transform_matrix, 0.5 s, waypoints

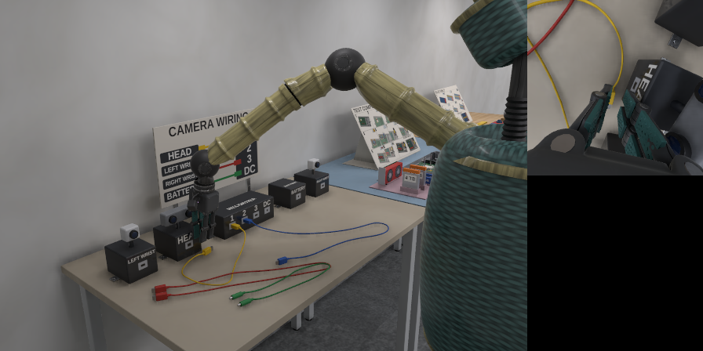R 856 103 899, 12 1 -99, 99 2 12, 21. Base. Camera -121 969 1485, 61 -73 -30, -77 -63 -3
matrix: -0.019 0.992 0.124 0.856 1.000 0.018 0.013 0.103 0.010 0.124 -0.992 0.899; gripper: 0.021
base: 0.000 0.000 0.000

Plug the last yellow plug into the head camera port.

matrix: -0.078 0.964 0.253 0.852 0.997 0.071 0.034 0.102 0.014 0.255 -0.967 0.846; gripper: 0.000
base: 0.000 0.000 -0.001
